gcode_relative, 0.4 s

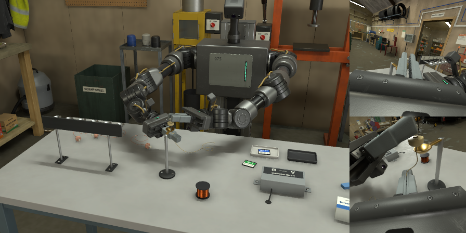R 820 -78 99, 48 85 -21, 87 -49 0, 0. L 836 -85 183, 75 -60 27, -62 -78 0, 7. Camera 1859 236 656, -88 -27 -40, -29 96 -2

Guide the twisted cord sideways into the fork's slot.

T1 G91 G1 X9.4 Y-0.1 Z-1.2
T2 G91 G1 X9.8 Y-0.3 Z-1.1 A0.0 B0.0 C0.0 S0.0
